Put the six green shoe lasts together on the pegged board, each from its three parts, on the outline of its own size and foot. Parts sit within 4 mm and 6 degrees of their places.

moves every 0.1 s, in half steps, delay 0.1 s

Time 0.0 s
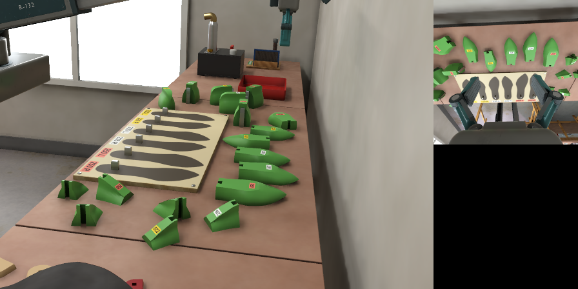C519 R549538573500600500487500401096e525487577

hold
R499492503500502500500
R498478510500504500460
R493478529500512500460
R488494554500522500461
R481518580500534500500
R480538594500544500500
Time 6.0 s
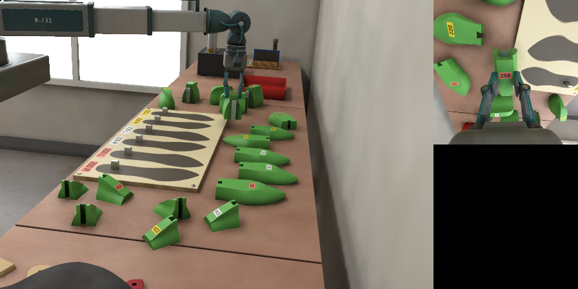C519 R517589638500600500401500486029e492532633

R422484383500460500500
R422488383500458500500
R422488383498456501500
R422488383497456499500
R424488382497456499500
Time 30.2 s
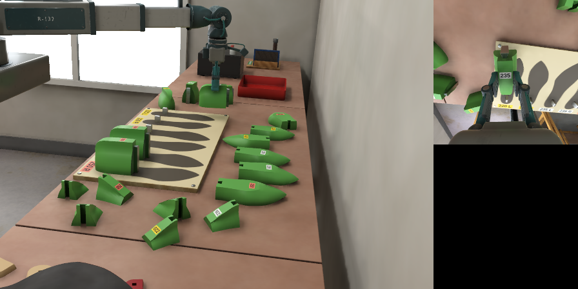C519 R503588660500600501503501400027e481532655

R422486383498508501500
R422488383500508500500
R422488383500508500500
R422488383500508500500
R423486380498508501500
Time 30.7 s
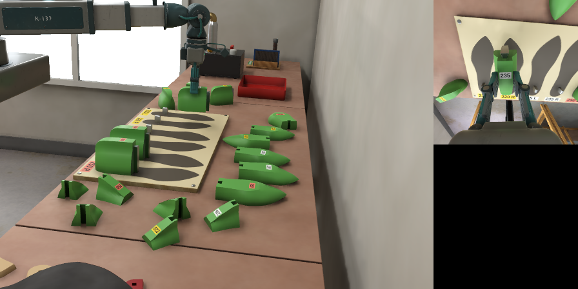C519 R487586636500600501497501400027e464530633

R421486381498508501500
R422486383498508501500
R422490383500506500500
R422492383500506500500
R424496382500506500500
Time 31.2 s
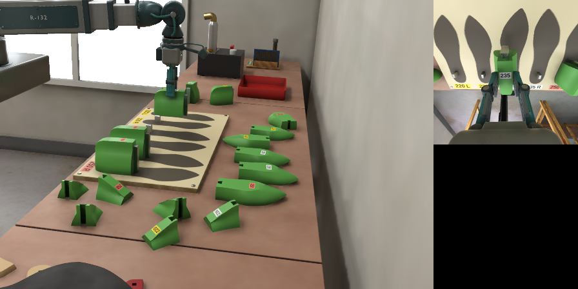C519 R471583611500600501492501400027e448528612

R425498384497508499500
R429506393
R437514407498506501500
R454524431
R471528454
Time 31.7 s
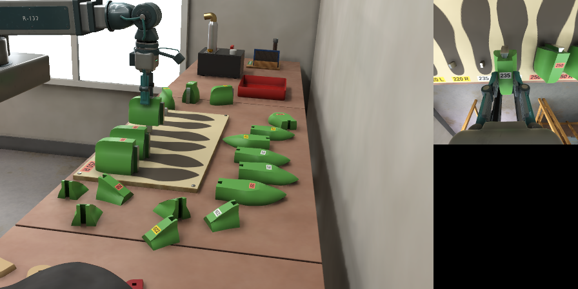C519 R456584589500600500488500401027e432529593

R486528478
R493522490
hold
R500506500
hold
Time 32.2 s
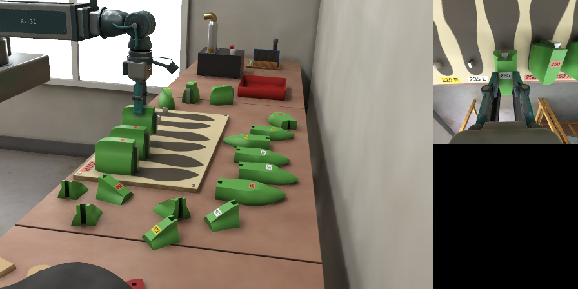C519 R453589585500600500487500401027e429533589

hold
hold
R501506502
R501514502
R501520502
R501520502
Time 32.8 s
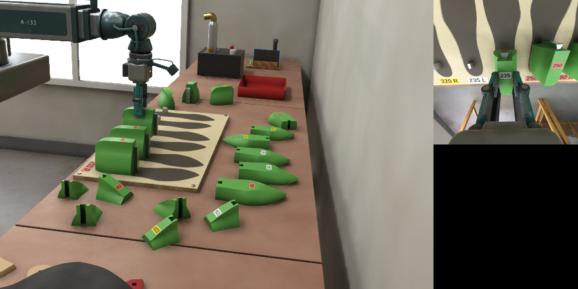C519 R453591585500600500487500401027e429534589

R501522502
R500526500
R500528500
R500526500
R500518500
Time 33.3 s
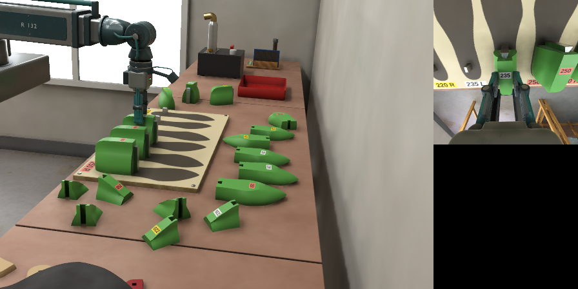C519 R454597585500600500487500401027e429539589

hold
R500504500
hold
hold
R500506500500500500521
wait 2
R500502500
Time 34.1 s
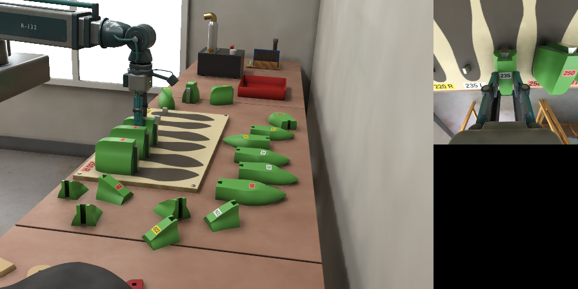C519 R454598585500600500487500401030e429540589

hold
hold
R500488500
R500468500
R501448511500502500500
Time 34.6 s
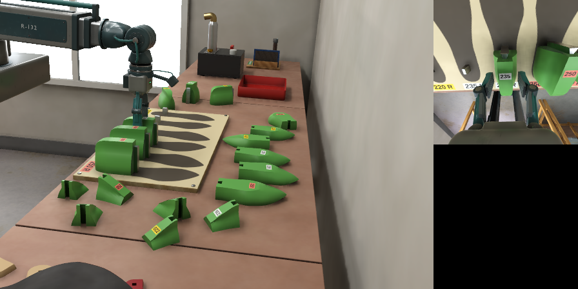C519 R454598585500600500487500401048e429539589

R505438527500506500503
R512442557500516500500
R519454592500526500500
R525470620500536500500
R527482635500542500500
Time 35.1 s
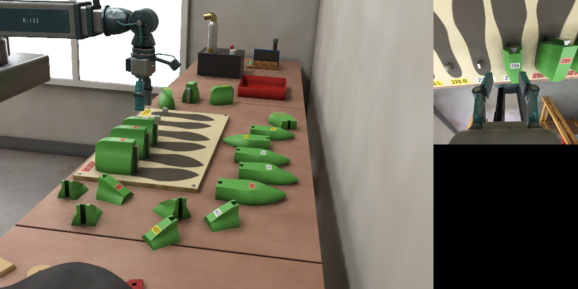C519 R456586595500600500477500403051e431530599

R528490642500546500500
R529496643502548499500
R530500642502550499500
R530502641502550499500
R528502637502552499500
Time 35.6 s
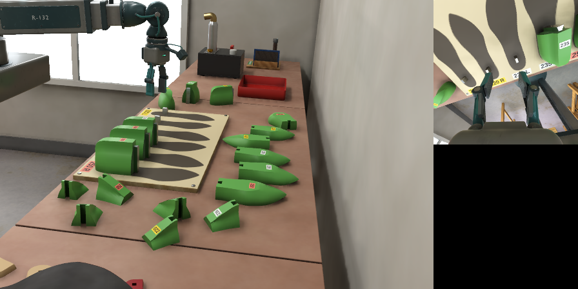C519 R462585624500600499447499415051e438529623

R528502634502550499500
R528502633502552499500
R528502633503550501500
R527502631503552501500
R527502631503550501500
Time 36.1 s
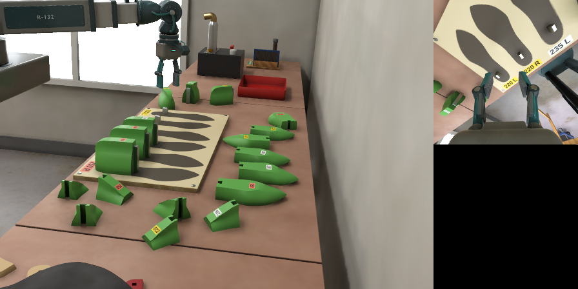C519 R467585650500600499422500437051e443529642

R528502633500550500500
R528502633500550500500
R528502634500552500500
R528502637502552499500
R529504639502550499500
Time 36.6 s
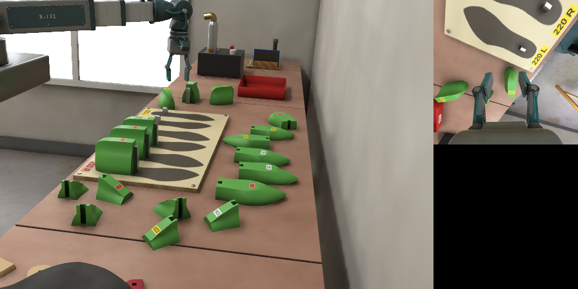C519 R473585680500600499404500473051e452530671

R528506642502550499500
R530510642502548499500
R530514642502546499500
R527520631500540500500
R522526610501532502500
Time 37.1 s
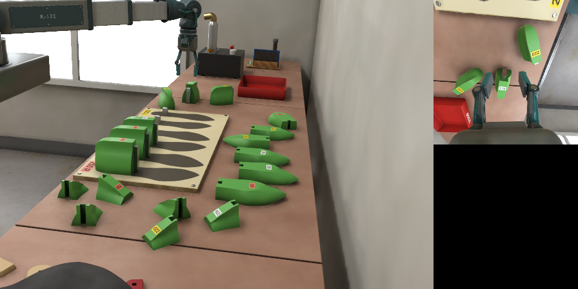C519 R479587707500600500400500505051e458531692

R516530582501524502500
R509532552
R505526527502508499500
R501516511
R500508504
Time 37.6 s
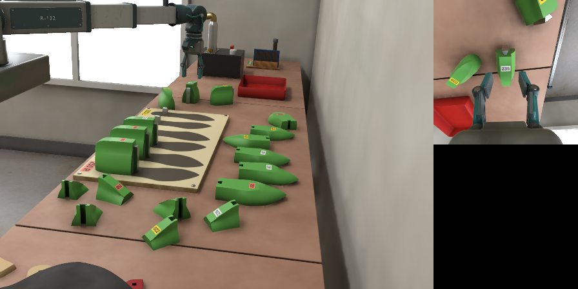C519 R482593723499600500402500521051e463536708

hold
hold
hold
R500518500
R501534502
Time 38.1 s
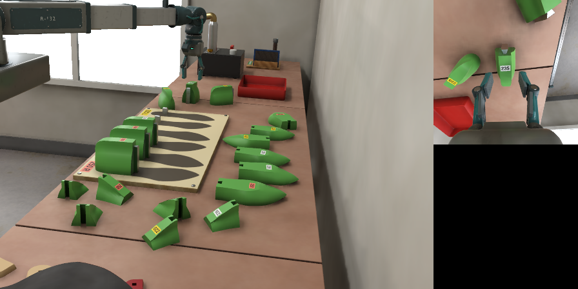C519 R482594724500600500402500522051e463537708

R499542503
R501536502
R500524500
hold
hold
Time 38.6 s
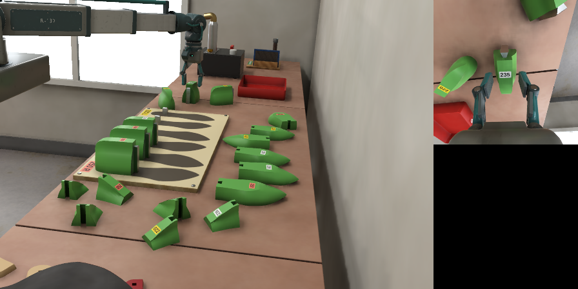C519 R482601724500600500402500522051e463542708

R500500500500500500460
R500498500500500500460
R500498500500500500460
hold
R498500501500500500460
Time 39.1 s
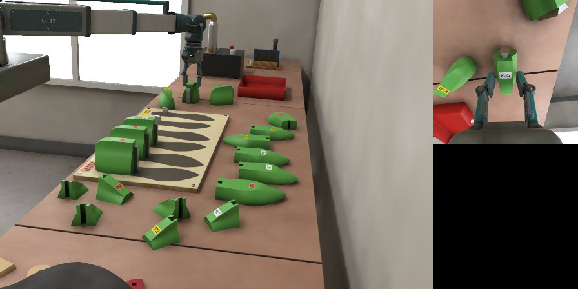C519 R482601724500600500402500522036e463543708

R500500500500500500470
hold
hold
R500498500
R499480498
R497456495500498500500
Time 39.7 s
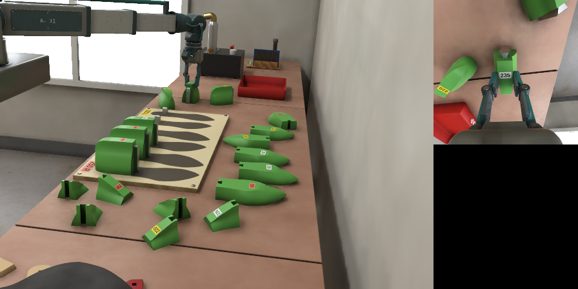C519 R482600724500600500402500522027e463542708

R494424476500492500500
R488404452500484500500
R482406419500472500500
R478422394500462500500
R475448380500454500500
